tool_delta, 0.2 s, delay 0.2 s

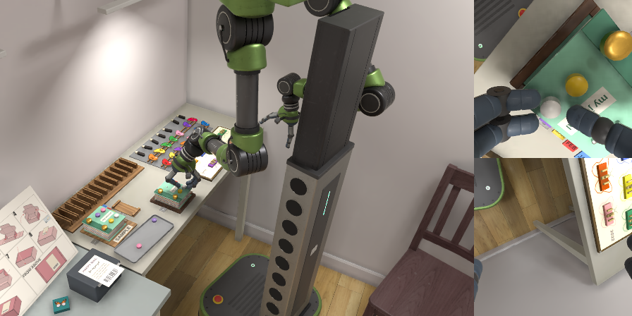R 241 990 1548, -32 91 26, -71 -41 57, 126, tips 0 -75 146, 12 74 147, -12 74 147. L -119 1127 1323, 0 100 0, -97 0 -23, 21, tips 0 19 129, 12 -18 131, -12 -18 131. Base. Camera 1179, 5 59 81, 100 -8 0

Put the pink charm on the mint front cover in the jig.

R500500500i500500500m500500500 L534526479500500480501t500500500i500500500m500500500 B500500500
